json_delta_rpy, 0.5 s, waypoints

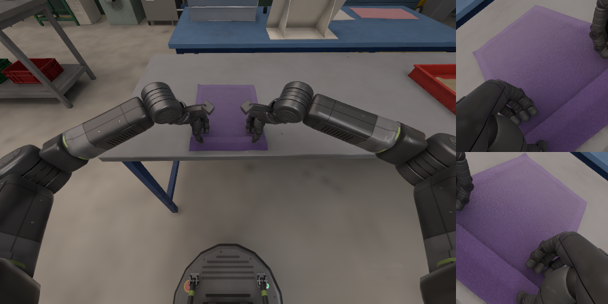R 534 -86 28, -11 15 -98, 98 19 -8, 33, tips 15 23 124, 21 71 125, 4 71 125, -13 72 122, -28 74 109. L 532 87 29, -11 -15 -98, -98 18 8, 36, tips 14 -22 124, 21 -72 125, 4 -72 125, -13 -72 122, -28 -74 110. Base. Head 0 46. Camera 148 0 464, 58 0 -81, 0 -100 0

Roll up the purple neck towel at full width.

{"right": {"position": {"x": 1.3, "y": -0.2, "z": 2.7}, "rotation": {"roll": -0.1, "pitch": -9.9, "yaw": 0.0}, "grip": 0.43, "thumb": {"thumb_x": 0.0, "thumb_y": -4.6, "thumb_z": 0.0}, "index": {"index_x": 0.0, "index_y": 3.8, "index_z": 0.0}, "middle": {"middle_x": 0.0, "middle_y": 3.8, "middle_z": 0.0}, "ring": {"ring_x": 0.0, "ring_y": 3.8, "ring_z": 0.0}, "little": {"little_x": 0.0, "little_y": 3.8, "little_z": 0.0}}, "left": {"position": {"x": 1.8, "y": 0.1, "z": 3.0}, "rotation": {"roll": 0.0, "pitch": -10.1, "yaw": 0.0}, "grip": 0.43, "thumb": {"thumb_x": 1.0, "thumb_y": 2.7, "thumb_z": 0.0}, "index": {"index_x": 0.0, "index_y": -2.5, "index_z": 0.0}, "middle": {"middle_x": 0.0, "middle_y": -2.8, "middle_z": 0.0}, "ring": {"ring_x": 0.0, "ring_y": -2.8, "ring_z": 0.0}, "little": {"little_x": 0.0, "little_y": -2.9, "little_z": 0.0}}, "base": {"forward": -0.2, "left": 0.0, "turn_left": 0.0}, "head": {"pan": 0.0, "tilt": -0.2}}
